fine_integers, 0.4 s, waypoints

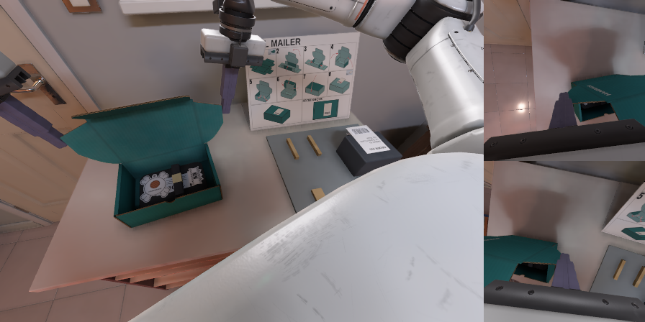R 510 -212 1048, 4 19 -98, -20 -96 -19, 0. L 588 166 1049, -4 -19 -98, -19 -96 20, 0. Base. Head -31 52. Camera 135 -39 1333, 53 -32 -78, -51 -86 0
50960,-21176,104808,-29310,3052,-270,0,58799,16551,104935,29309,-2894,-348,0,0,0,0,-5394,8992

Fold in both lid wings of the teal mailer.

49702,-20430,104799,-29204,3028,-323,0,57336,16232,104832,29234,-2932,-367,0,3,1,-3,-5391,8991
